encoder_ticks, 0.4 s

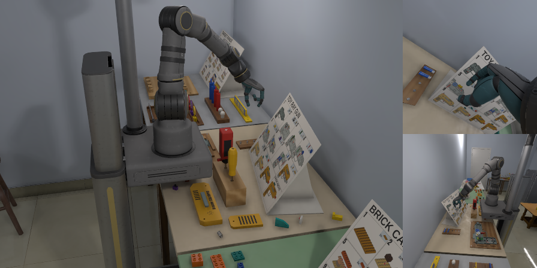R joints -81 11 -42 122 -40 37 86, 407 195 228, -3 -2 -100, 96 -28 -3, 17, tips 13 18 105, 13 58 105, 5 37 62. Torso joints 582. Base. Camera -99 -1270 901, 18 87 -46, 98 -20 -1
1129,2175,1568,3441,1596,2464,3026,17,13,18,105,13,58,105,5,37,62,582,0,0,2048

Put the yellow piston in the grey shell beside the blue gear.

1313,2186,1584,3270,1761,2485,2669,8,13,22,104,13,54,105,5,37,61,582,0,0,2048
